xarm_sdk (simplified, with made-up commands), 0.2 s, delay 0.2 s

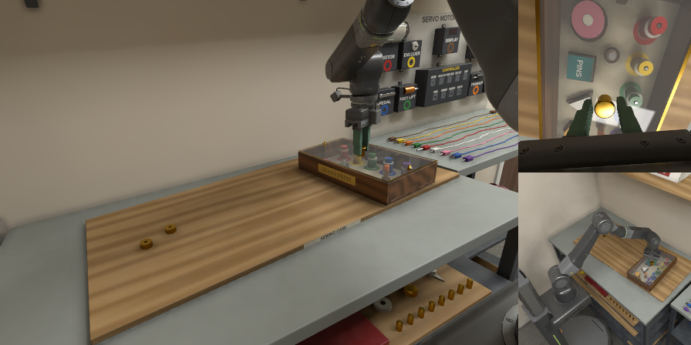R 643 -245 96, 0 0 -100, 35 -94 0, 34. Base. Camera 28 353 381, 85 -37 -38, -44 -90 -9
arm.set_servo_cartesian([643.1, -244.8, 96.5, -179.9, 0.1, 20.4])
arm.set_gripper_position(263)
base.move(0.0, 0.0, 0.0)

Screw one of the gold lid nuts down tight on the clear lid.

arm.set_servo_cartesian([643.1, -244.7, 100.8, -179.9, 0.0, 20.4])
base.move(0.1, -0.1, 0.0)
